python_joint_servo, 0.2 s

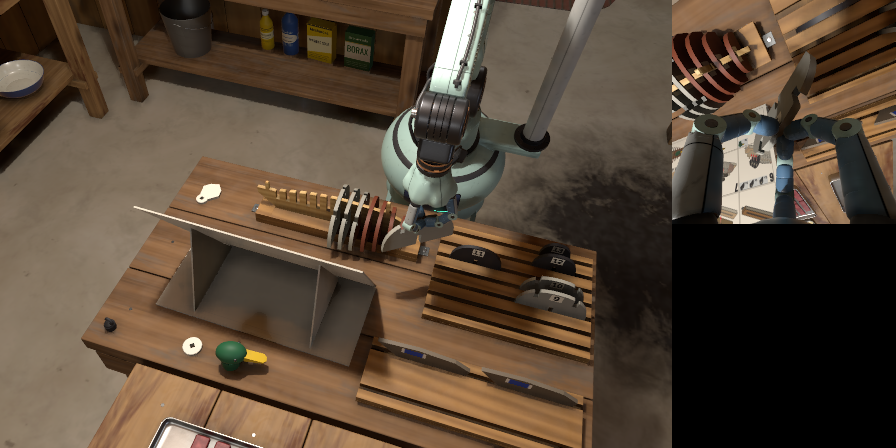R joints 0 -3 112 2 61 -36, 372 5 1055, 1 3 -100, 82 57 2, 5, tips 0 -14 132, 5 5 132, -8 6 131. Torso joints 230. Base. Camera 1077 29 1882, -61 -17 -77, -29 96 2
arm.servo_j([0.004, -0.048, 1.953, 0.031, 1.056, -0.627])
arm.gripper.move(0.005)
arm.move_thumb(0.000, -0.014, 0.132)
arm.move_index(0.005, 0.005, 0.132)
arm.move_middle(-0.008, 0.006, 0.131)
torso.move(0.230)
base.move(0.000, 0.000, 0.000)

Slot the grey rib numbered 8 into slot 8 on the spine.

arm.servo_j([0.163, -0.096, 1.965, 0.063, 1.106, -1.076])
arm.gripper.move(0.000)
arm.move_thumb(0.000, -0.007, 0.128)
arm.move_index(-0.003, -0.002, 0.125)
arm.move_middle(-0.001, 0.000, 0.125)
